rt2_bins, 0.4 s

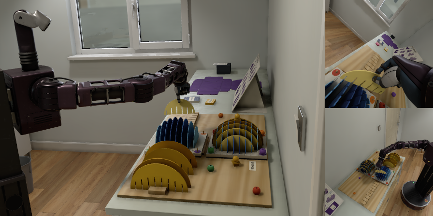R 672 -65 199, 4 5 -100, 71 70 7, 0, tips 17 36 103, 19 47 106, 5 33 54, -8 32 49, -18 32 46. Base. Camera -277 -1426 683, 51 81 -30, 84 -54 -6

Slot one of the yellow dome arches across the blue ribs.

0 128 128 116 128 128 128 255 128 128 128 128 128 128 128 128 128 128 128 128 128 128 128 128 128 128
